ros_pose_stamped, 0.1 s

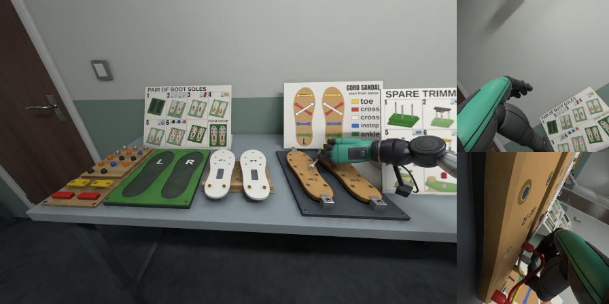R 733 -289 60, 94 8 -33, -13 98 -13, 0, tips 18 38 107, 19 52 109, 6 45 62, -10 43 56, -22 42 51. L 474 236 453, 76 1 -66, -66 0 -76, 96, tips 15 12 123, 21 -106 124, 4 -106 125, -13 -107 122, -28 -104 102. Base. Head 5 10. Camera 233 8 323, 88 8 -47, 8 -100 -3
right_pose: {position: {x: 0.7326, y: -0.2887, z: 0.0605}, orientation: {x: -0.090, y: 0.811, z: -0.014, w: 0.578}}
right_gripper: {position: 0.0000}
right_thumb: {thumb_x: 0.0182, thumb_y: 0.0380, thumb_z: 0.1066}
right_index: {index_x: 0.0189, index_y: 0.0525, index_z: 0.1085}
right_middle: {middle_x: 0.0062, middle_y: 0.0449, middle_z: 0.0623}
right_ring: {ring_x: -0.0100, ring_y: 0.0431, ring_z: 0.0557}
right_little: {little_x: -0.0219, little_y: 0.0415, little_z: 0.0510}
left_pose: {position: {x: 0.4742, y: 0.2359, z: 0.4534}, orientation: {x: -0.646, y: 0.641, z: -0.292, w: 0.295}}
left_gripper: {position: 0.0960}
left_thumb: {thumb_x: 0.0151, thumb_y: 0.0120, thumb_z: 0.1231}
left_index: {index_x: 0.0211, index_y: -0.1057, index_z: 0.1242}
left_middle: {middle_x: 0.0040, middle_y: -0.1062, middle_z: 0.1253}
left_ring: {ring_x: -0.0125, ring_y: -0.1069, ring_z: 0.1215}
left_little: {little_x: -0.0281, little_y: -0.1044, little_z: 0.1022}
base: {forward: 0.0000, left: 0.0000, turn_left: 0.000}
head: {pan: 0.085, tilt: 0.183}

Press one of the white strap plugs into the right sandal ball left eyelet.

right_pose: {position: {x: 0.7317, y: -0.2884, z: 0.0573}, orientation: {x: -0.090, y: 0.813, z: -0.013, w: 0.576}}
right_thumb: {thumb_x: 0.0202, thumb_y: 0.0570, thumb_z: 0.0946}
right_index: {index_x: 0.0229, index_y: 0.0345, index_z: 0.0955}
right_middle: {middle_x: 0.0062, middle_y: 0.0442, middle_z: 0.0631}
right_ring: {ring_x: -0.0099, ring_y: 0.0427, ring_z: 0.0557}
right_little: {little_x: -0.0215, little_y: 0.0414, little_z: 0.0512}
left_pose: {position: {x: 0.4745, y: 0.2358, z: 0.4535}, orientation: {x: -0.645, y: 0.641, z: -0.293, w: 0.294}}
base: {forward: -0.0001, left: 0.0000, turn_left: 0.000}
head: {pan: 0.083, tilt: 0.184}
